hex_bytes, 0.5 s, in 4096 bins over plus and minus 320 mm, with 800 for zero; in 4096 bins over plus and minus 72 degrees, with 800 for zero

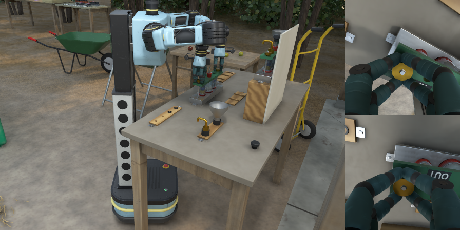R 158 505 1415, 0 100 0, 39 0 92, 0, tips 19 -5 130, 19 6 130, -19 12 130, -19 -8 130. L 289 505 1618, 0 100 0, -9 0 -100, 0, tips 19 5 129, 19 -8 130, -19 -6 130, -19 6 130. Base. Camera 1481, 1 46 89, 100 -3 0

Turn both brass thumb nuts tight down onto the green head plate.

8028068028037F9EA2FFF8008008008008008008008008008008008008008028018007FAEA5FFF800800800800800800800800800800800800800800800
